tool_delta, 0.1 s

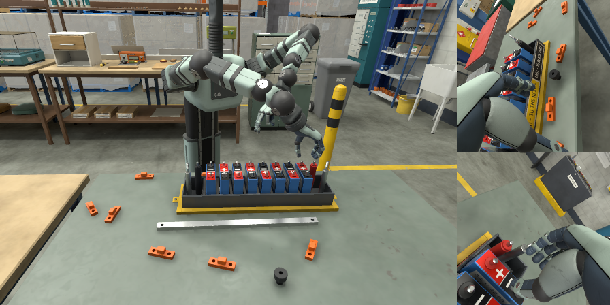R 257 398 743, 3 100 1, 100 -3 8, 35, tips 13 16 105, 18 64 106, 3 63 105, -10 62 102. L 151 394 955, 0 100 -1, 71 1 70, 81, tips 13 10 103, 20 -89 104, 5 -89 106, -8 -34 56. Base. Camera 572, 1 47 88, 100 -2 0

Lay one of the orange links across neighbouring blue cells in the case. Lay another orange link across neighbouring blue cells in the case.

R500500500500500500537t500477500i501522500m502521502r502472472 L500500500t500500500i500500500m500500499r500501500
